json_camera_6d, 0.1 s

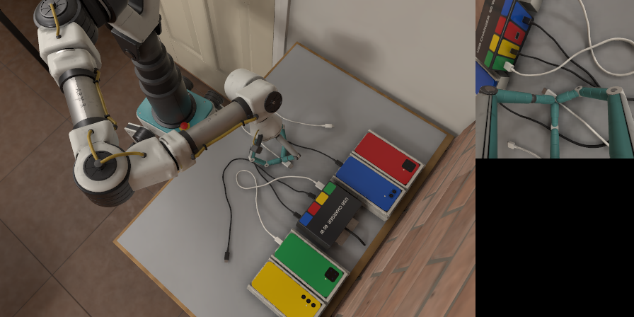R 135 17 1025, 40 61 68, -62 -36 69, 4, tips 0 -7 167, 9 5 168, -7 4 168. Camera 955, -6 -36 -93
{"arm": {"position": [0.135, 0.017, 1.025], "rotation": [-0.669, 0.707, -0.232, -0.624, -0.363, 0.692], "gripper": 0.004, "thumb": [0.000, -0.007, 0.167], "index": [0.009, 0.005, 0.168], "middle": [-0.007, 0.004, 0.168]}}

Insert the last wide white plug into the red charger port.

{"arm": {"position": [0.135, 0.020, 1.033], "rotation": [-0.669, 0.706, -0.234, -0.626, -0.365, 0.689], "gripper": 0.000, "thumb": [0.000, -0.001, 0.163], "index": [-0.001, -0.001, 0.163], "middle": [0.002, -0.001, 0.163]}}
